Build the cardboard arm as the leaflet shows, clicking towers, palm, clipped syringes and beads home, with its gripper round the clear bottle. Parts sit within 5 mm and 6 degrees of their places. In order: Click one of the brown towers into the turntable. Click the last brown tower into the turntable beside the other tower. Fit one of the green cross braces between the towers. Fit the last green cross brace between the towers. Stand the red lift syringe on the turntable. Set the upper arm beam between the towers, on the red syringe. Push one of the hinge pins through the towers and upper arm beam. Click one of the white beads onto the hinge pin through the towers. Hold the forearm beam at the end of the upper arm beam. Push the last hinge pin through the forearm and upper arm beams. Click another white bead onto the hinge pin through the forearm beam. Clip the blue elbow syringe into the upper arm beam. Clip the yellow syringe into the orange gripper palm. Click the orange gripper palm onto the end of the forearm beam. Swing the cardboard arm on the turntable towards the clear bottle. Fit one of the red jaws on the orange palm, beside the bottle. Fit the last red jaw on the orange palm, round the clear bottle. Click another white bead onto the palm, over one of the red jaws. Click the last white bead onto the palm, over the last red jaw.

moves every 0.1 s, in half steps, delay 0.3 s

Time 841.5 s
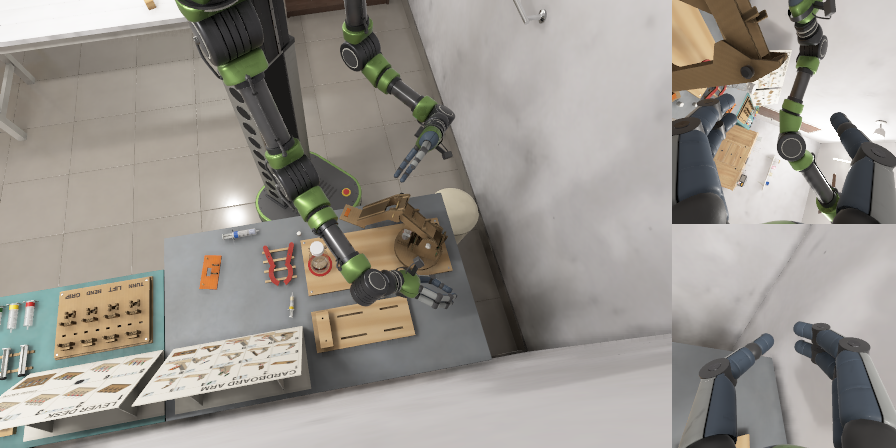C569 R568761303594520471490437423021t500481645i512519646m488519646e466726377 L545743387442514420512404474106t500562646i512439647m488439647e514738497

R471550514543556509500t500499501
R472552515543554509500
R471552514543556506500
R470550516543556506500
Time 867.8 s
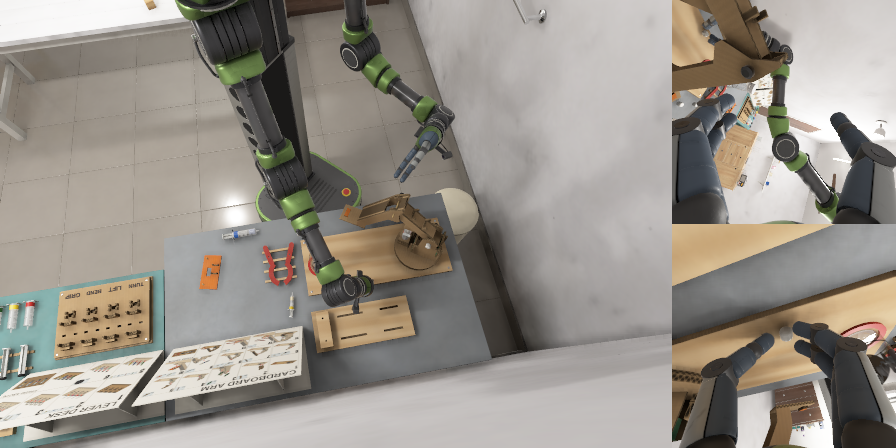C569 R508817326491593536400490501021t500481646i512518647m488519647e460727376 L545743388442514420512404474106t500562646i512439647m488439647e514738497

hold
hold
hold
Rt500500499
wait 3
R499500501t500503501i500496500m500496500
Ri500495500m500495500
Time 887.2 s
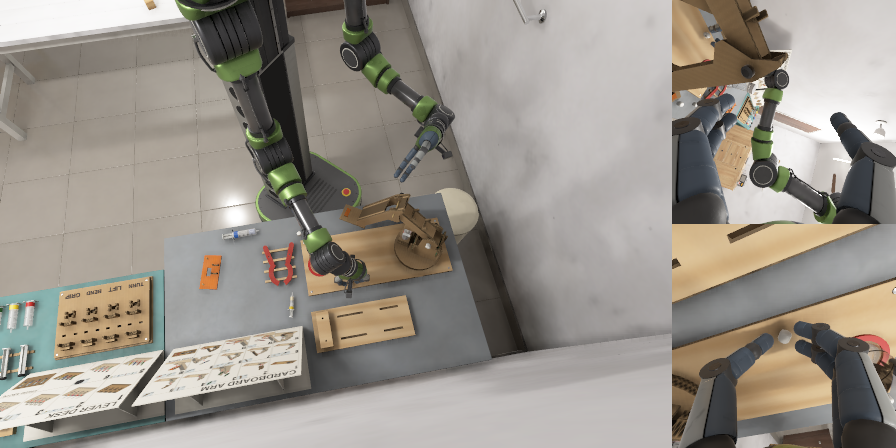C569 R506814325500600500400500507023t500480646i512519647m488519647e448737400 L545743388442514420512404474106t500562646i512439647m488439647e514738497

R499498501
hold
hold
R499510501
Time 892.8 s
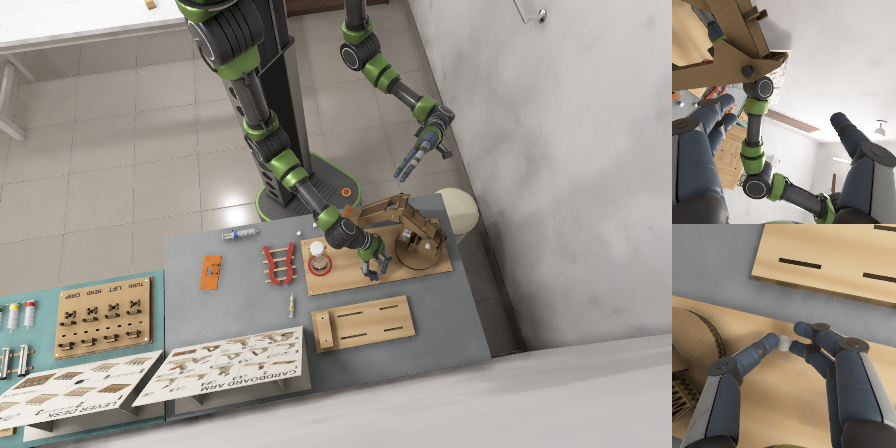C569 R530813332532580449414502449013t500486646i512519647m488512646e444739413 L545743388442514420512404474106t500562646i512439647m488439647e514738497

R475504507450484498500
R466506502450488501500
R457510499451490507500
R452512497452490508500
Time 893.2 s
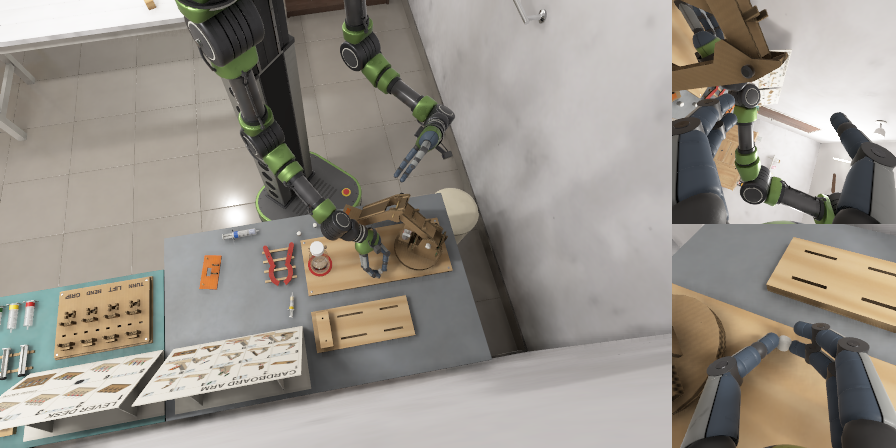C569 R529813334541562433420490441013t500486646i512519647m488512646e439739418 L545743388442514420512404474106t500562646i512439647m488439647e514738497

R450516498458492511500
R453518498465494509500
R469520501478496507500
R483518501487498505500
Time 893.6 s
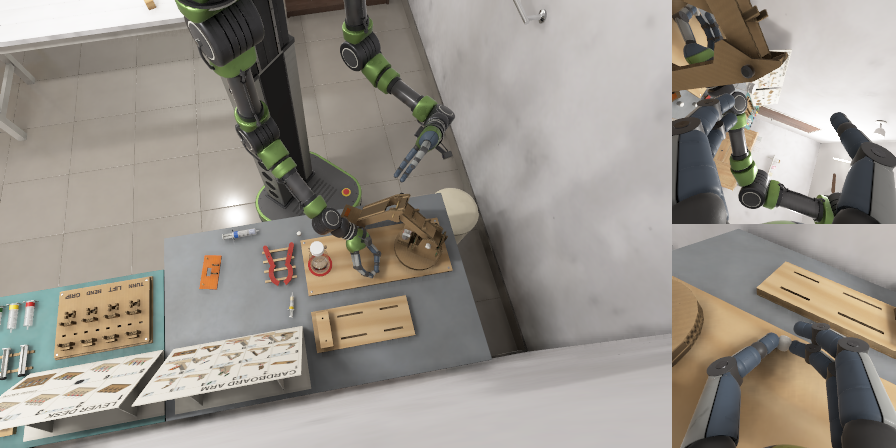C569 R523815333543546422424473441013t500486646i512519647m488512646e436739421 L545743388442514420512404474106t500562646i512439647m488439647e515738497

hold
hold
hold
hold
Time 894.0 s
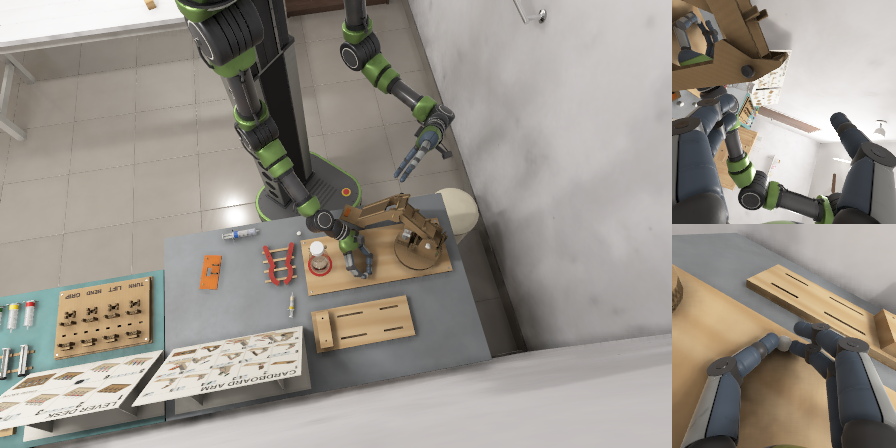C569 R518818332544537418426463444013t500486646i512519647m488512646e436739422 L545743388442514420512404474106t500562646i512439647m488439647e515738497

hold
hold
R499500501
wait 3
Rt500501499m500498499
Rt500499500m500500501
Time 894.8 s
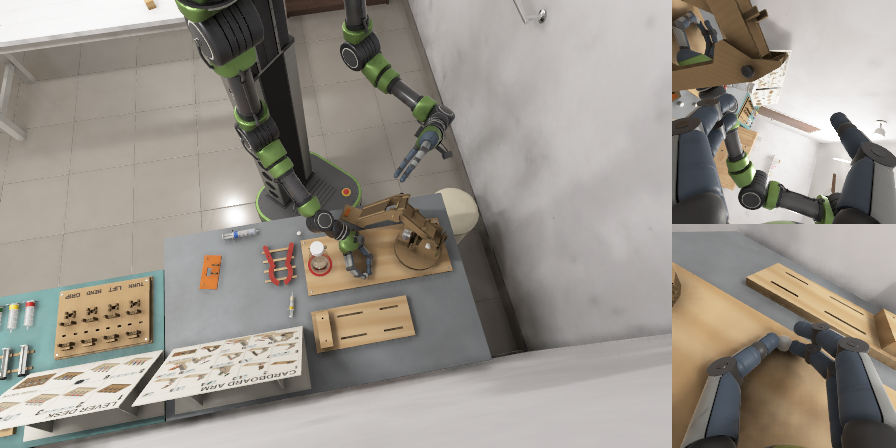C569 R518818332543537418426462444013t500486646i512519647m488512646e436739422 L545743388442514420512404474106t500562646i512439647m488439647e515738497

Rt500498500i500502500m500501500
Rt500497500i500503500m500503500
Rt500496500i500505500m500504499
Rt500493500i500505500m500507500
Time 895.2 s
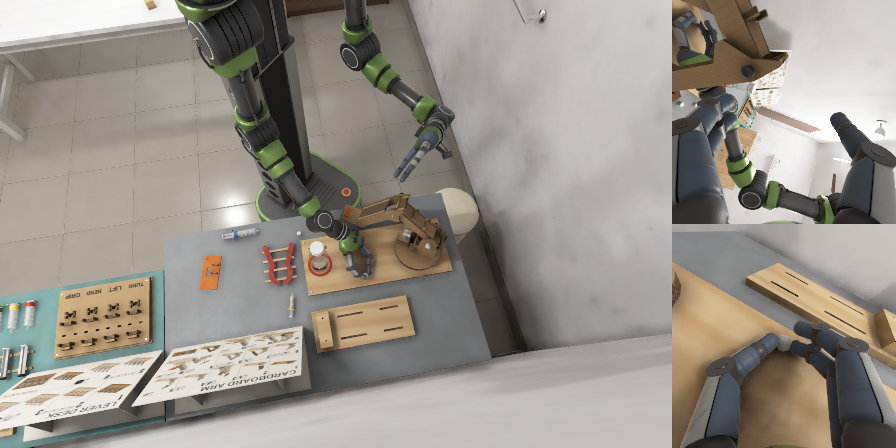C569 R518818332543537418426462444015t500485646i512519647m488513647e436739422 L545743388442514420512404474106t500562646i512439647m488439647e515738497

Ri500502500
Rt500495500i500498500
Rt500496500m500502500
Rt500496500
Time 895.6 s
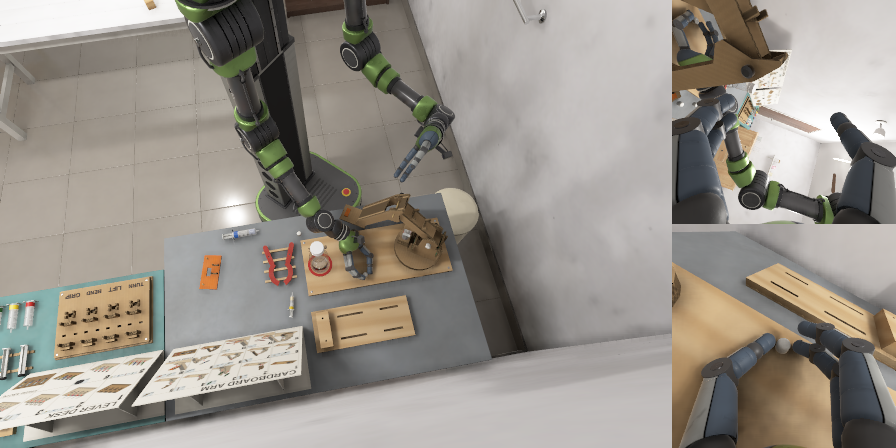C569 R518818332543537418426462444024t500480645i512524647m488519647e436739422 L545743388442514420512404474106t500562646i512439647m488439647e515738497

hold
Rt500496501i500499500
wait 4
Rt500496502
hold
hold
hold
R509486502503498500500
R522472506508496497500
R547468510520490496500t500498500
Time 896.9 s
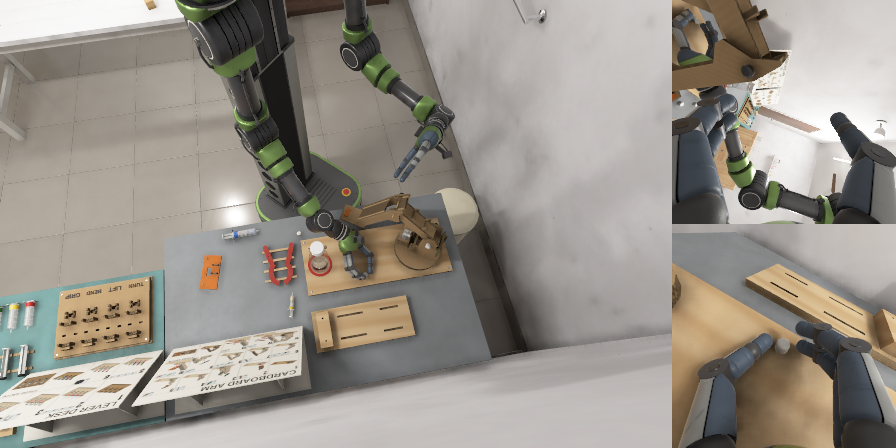C569 R518818332543537418426462444026t500478646i512521647m488521647e436739422 L545743388442514420512404474106t500562646i512439647m488439647e515738497

R566476517531486496500t500502499
R577488519543484501500t500503499
R573498518551484506500
R559502510554490512500
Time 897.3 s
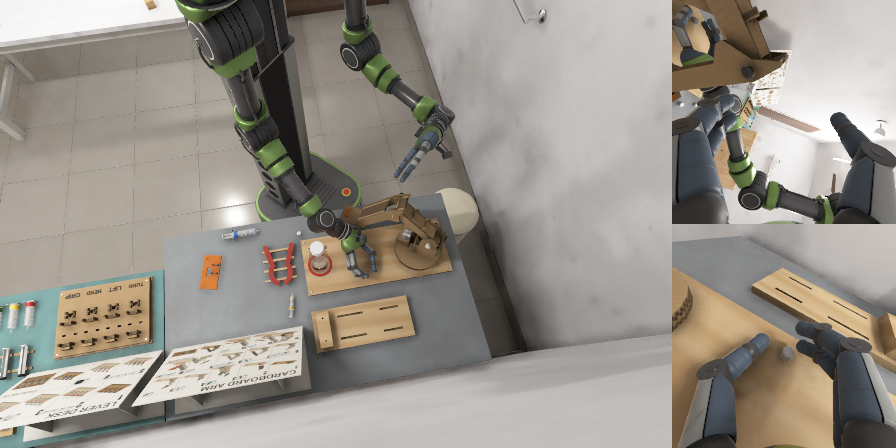C569 R523814334547542422428468439029t500475646i512521647m488521647e436739421 L545743388442514420512404474106t500562646i512439647m488439647e515738497

R538504502553494516500
R518500492550498519500
R502496483552502523500
R483490477552508529500
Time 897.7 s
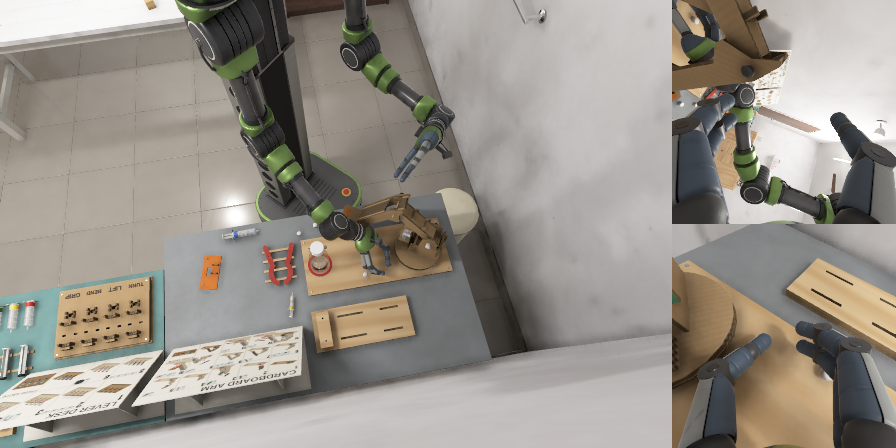C569 R535814336550563441434485427026t500478646i512521647m488521647e443739413 L545743388442514420512404474106t500562646i512439647m488439647e515738497

R468486473555512534500
R449482473556516540500
R437482478555518544500
R427482488552520550500
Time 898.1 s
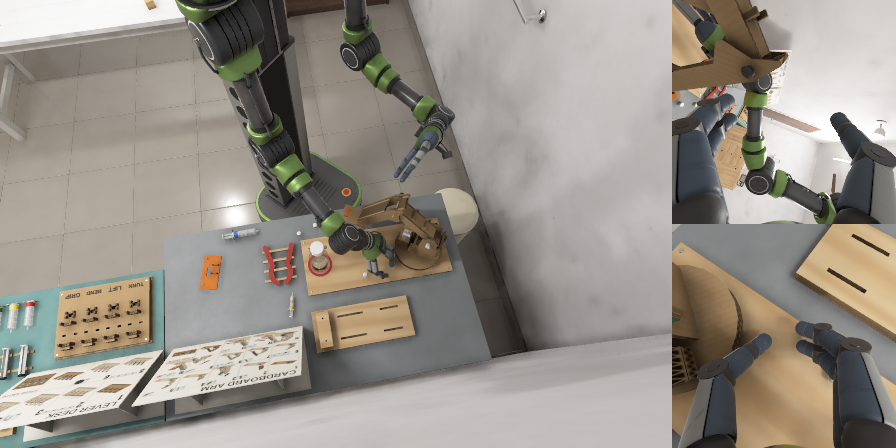C569 R535815334539584463433498426026t500478646i512521647m488521647e451737403 L545743388442514420512404474106t500562646i512439647m488439647e514738497

R428484496548520549500
R448488501533514535500
hold
R490496505506502508500
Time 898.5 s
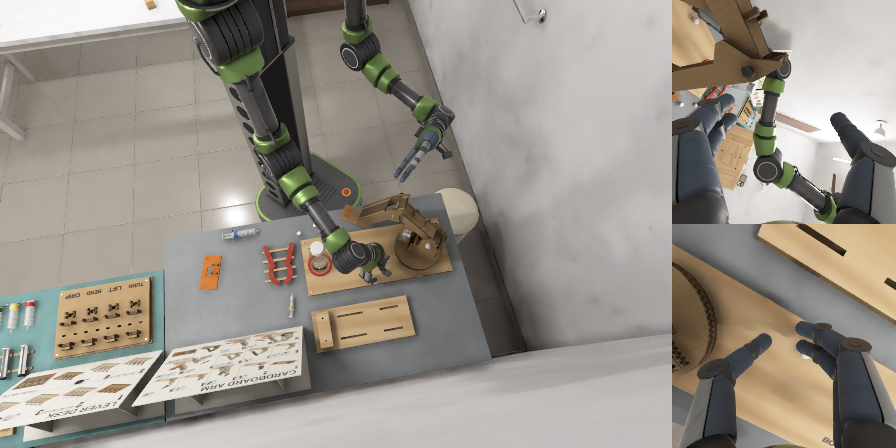C569 R524813331512599490426502433026t500478646i512521647m488521647e457734392 L545743388442514420512404474106t500562646i512439647m488439647e514738497

R497498503
hold
hold
hold
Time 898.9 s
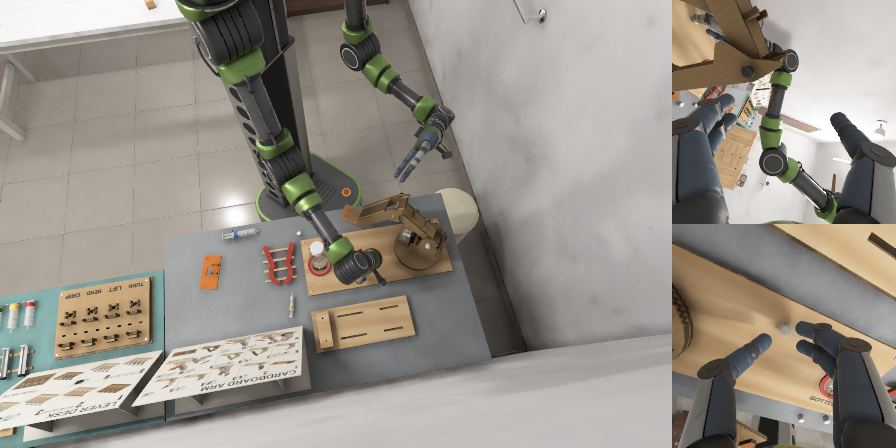C569 R518812331500600500422500437026t500478646i512521647m488521647e458733390 L545743388442514420512404474106t500562646i512439647m488439647e514738497

R500518503
R499534504499500499500
R497540506
R499532504
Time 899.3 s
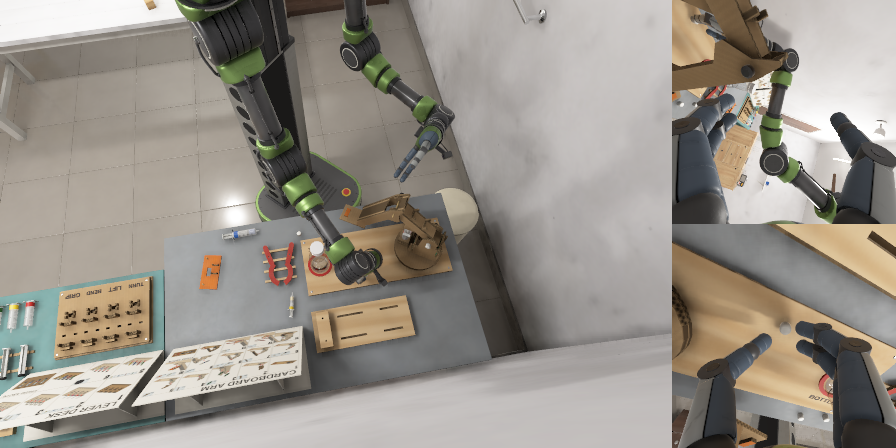C569 R519812331500600500422500437026t500478646i512521647m488521647e458733389 L545743388442514420512404474106t500562646i512439647m488439647e514738497

R499518504
hold
hold
hold
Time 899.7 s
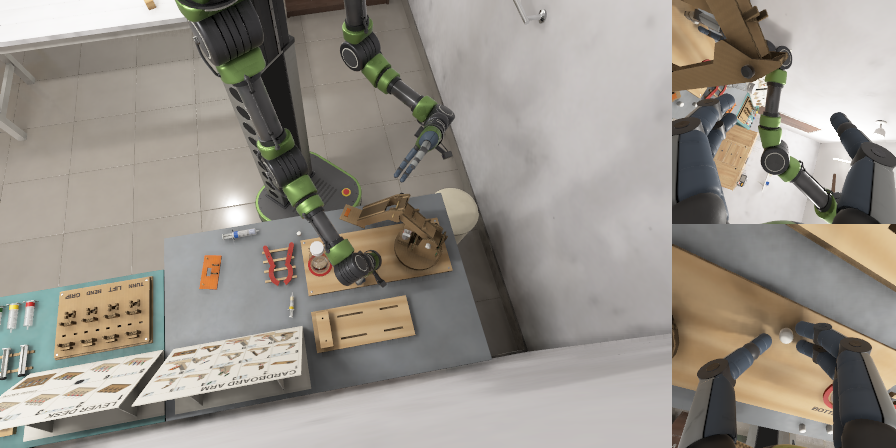C569 R519818332500600500422500437026t500478646i512521647m488521647e459732388 L545743388442514420512404474106t500562646i512439647m488439647e514738497

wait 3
Rt500505500i500495500m500495500
hold
Rt500505500i500495500m500495500
Rt500505500i500495500m500495500
Rt500505500i500495500m500495500
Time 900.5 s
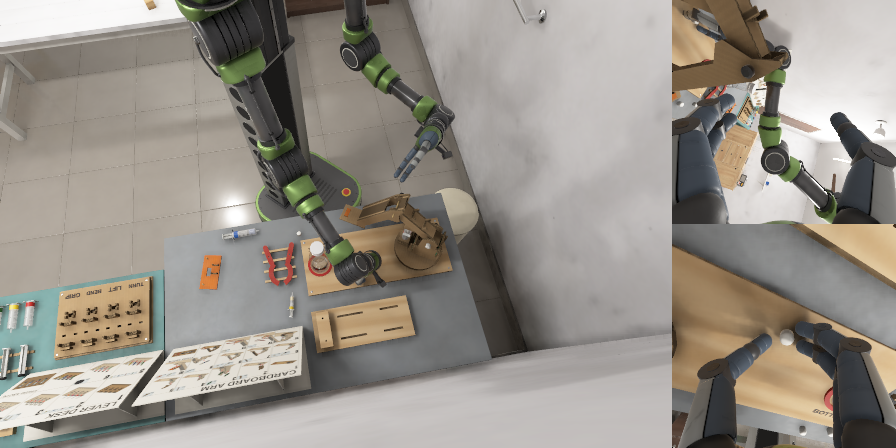C569 R519818332500600500422500437025t500479646i512520647m488520647e459732388 L545743388442514420512404474106t500562646i512439647m488439647e514738497

Rt500505500i500495500m500495500
Rt500505500i500495500m500495500
Rt500501500i500494500m500495500
Rt500502499i500498499m500499499
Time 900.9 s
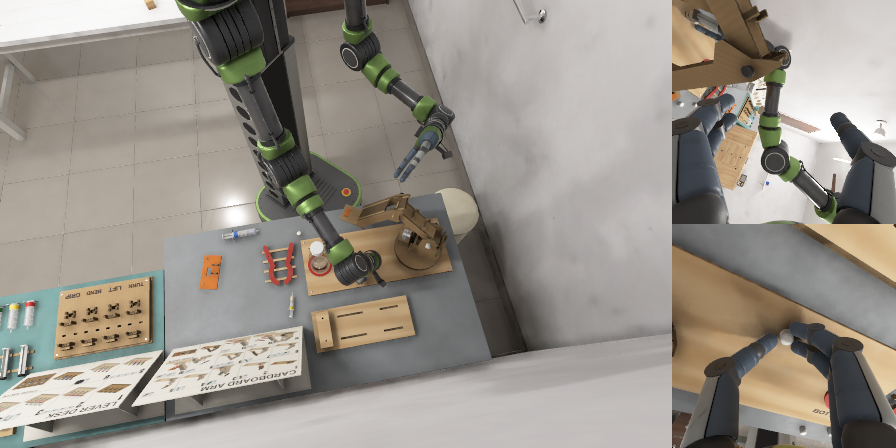C569 R519818332500600500422500437012t500485646i512514647m488514647e459732388 L545743388442514420512404474106t500562646i512439647m488439647e514738497

Rt500506497i500496498m500497498
Rt500510496i500494497m500495497
Rt500511495i500493496m500493497
Rt500510496
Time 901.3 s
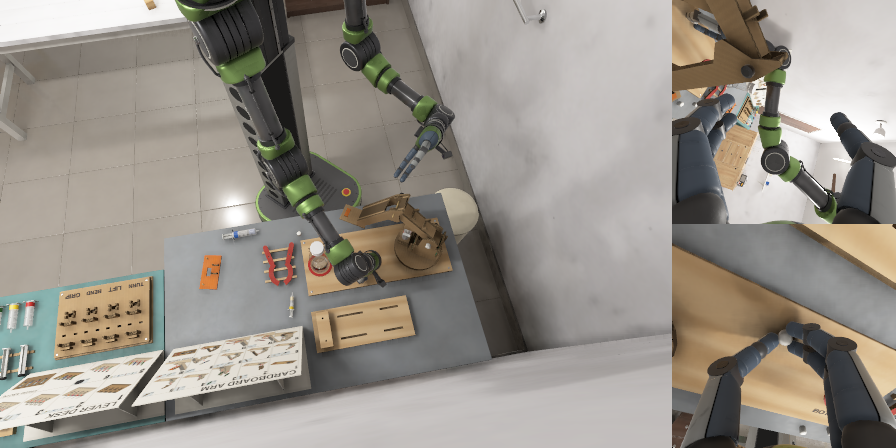C569 R518818332500600500422500437007t500487646i512511647m488511647e459732388 L545743388442514420512404474106t500562646i512439647m488439647e514738497

Ri500492497
Rt500508497
hold
hold
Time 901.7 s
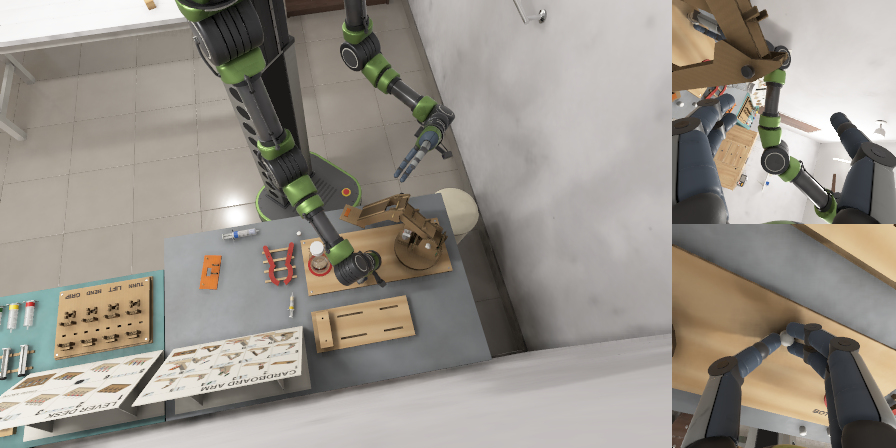C569 R518819332500600500422500437005t500489645i512511646m488510646e459732388 L545743388442514420512404474106t500562646i512439647m488439647e514738497

R499476501 L500540503499488516500t500492500i500508500m500508500
R500454503506502500500 L500580503500476533500t500489500i500511500m500512500
R506432505523510499500 L497612503501466544500t500489500i500511500m500511500
R510422512543518501500 L496614504501464547500t500489500i500511500m500511500
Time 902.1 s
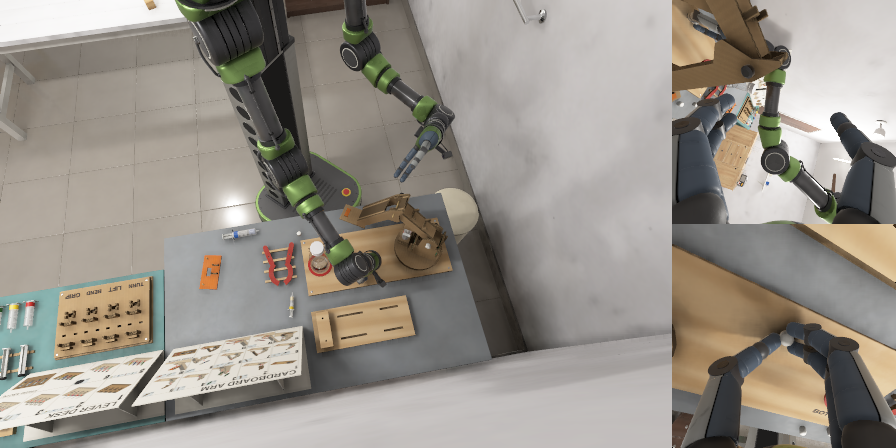C569 R519818332500600500422500437005t500489645i512511647m488510646e459732388 L545744388443513419515404475103t500561646i512441647m488441647e514738497

R515418513557522500500 L499582504502472534500t500489500i500512500m500512500
R516420515565526500500 L500546503t500489500i500512500m500512500
R516420515568526500500 Lt500489500i500512500m500512500
R515420516568528500500 Lt500488500i500512500m500512500
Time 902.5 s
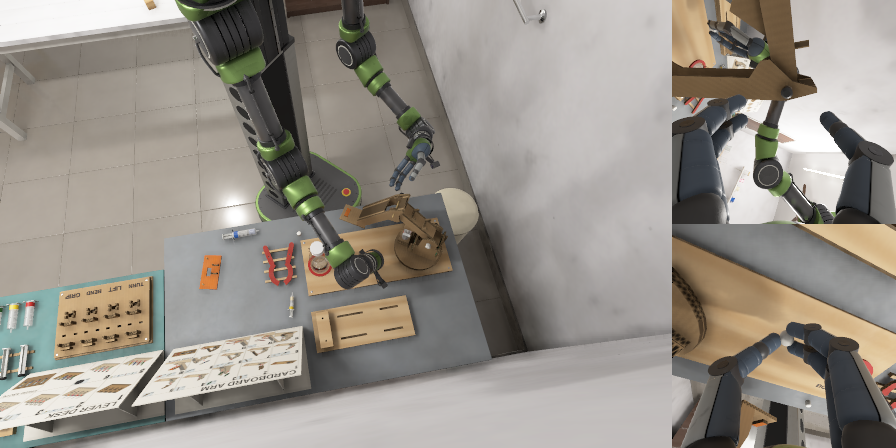C569 R520806334501598519418512445005t500489645i512511647m488510646e460731384 L545761388457500410542412480074t500546646i512455647m488455647e511739500

R515420519568528500500 Lt500488500i500512500m500512500
R515422519569528498500 Lt500488500i500512500m500512500
R515422519569526498500 Lt500498499i500502499m500502499
R515422519568526500500 Lt500494498i500504499m500504499
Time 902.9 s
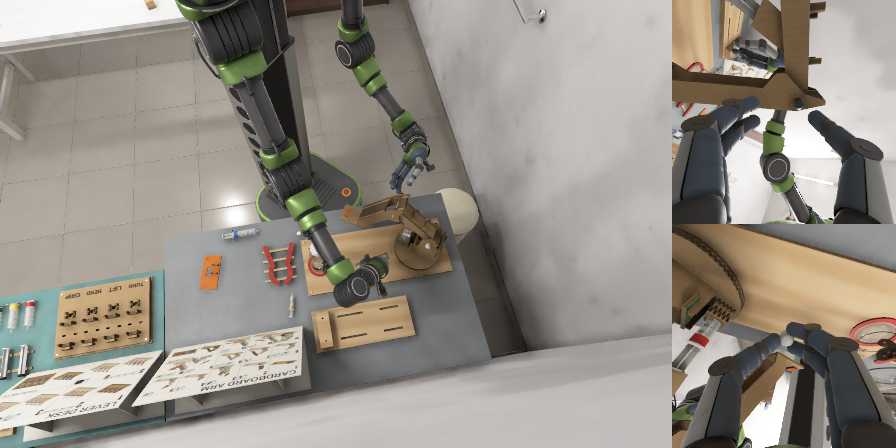C569 R523792337507583555410530467005t500489645i512511647m488510646e463725373 L546764387459499409545413480045t500532646i512469647m488470647e510739500

R514422521566528498500 Lt500497500i500502500m500502500
R515424522566528498500 Lt500495500i500504500m500504500
R514424523566528498500 Lt500494499i500505499m500505499
R514424523568528500500 Lt500500501i500501500m500501500
